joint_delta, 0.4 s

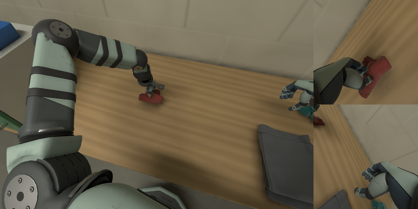R joints 147 29 16 97 12 -20 -45, 575 -236 253, -1 0 -100, 90 43 -1, 36, tips 13 15 104, 18 63 106, 3 63 105, -11 64 102. L joints 119 36 36 98 43 2 -22, 528 264 73, -26 -4 -96, -95 -16 27, 4, tips 14 -32 103, 19 -49 105, 3 -49 105, -10 -46 101. Torso joints 729. Base. Head 26 54. Camera 120 31 652, 52 25 -82, 43 -90 0

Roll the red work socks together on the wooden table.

R500500500501500500500501t500500500i500500500m500500500r500500500 L463443502356518361470496t504467480i498523489m502511495r500502499 B500500500 E500500
